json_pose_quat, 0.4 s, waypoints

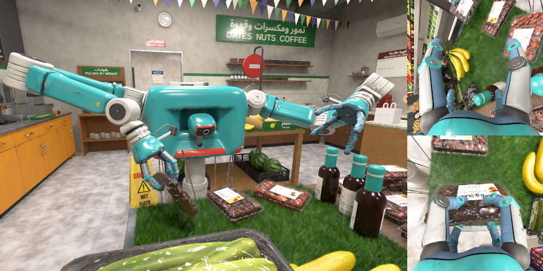R 401 -166 131, 22 46 -86, 84 -54 -7, 45, tips 0 -27 122, 27 0 123, 0 32 122, -32 0 122. L 458 305 253, 15 -80 -58, -96 2 -27, 126, tips 0 73 123, 73 0 123, 0 -73 123, -73 0 123. Camera 920 -199 369, -94 25 -22, 25 97 0
{"right": {"position": [0.401, -0.166, 0.131], "rotation": [0.156, -0.851, -0.454, -0.213], "gripper": 0.045, "thumb": [0.000, -0.027, 0.122], "index": [0.027, 0.000, 0.123], "middle": [0.000, 0.032, 0.122], "ring": [-0.032, 0.000, 0.122]}, "left": {"position": [0.458, 0.305, 0.253], "rotation": [0.228, 0.580, -0.675, 0.395], "gripper": 0.126, "thumb": [0.000, 0.073, 0.123], "index": [0.073, 0.000, 0.123], "middle": [0.000, -0.073, 0.123], "ring": [-0.073, 0.000, 0.123]}}

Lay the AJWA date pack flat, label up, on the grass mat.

{"right": {"position": [0.366, -0.168, 0.081], "rotation": [0.344, -0.858, -0.331, -0.187], "gripper": 0.030, "thumb": [0.000, -0.016, 0.118], "index": [0.010, 0.000, 0.115], "middle": [0.000, 0.012, 0.116], "ring": [-0.016, 0.000, 0.117]}, "left": {"position": [0.458, 0.306, 0.252]}}
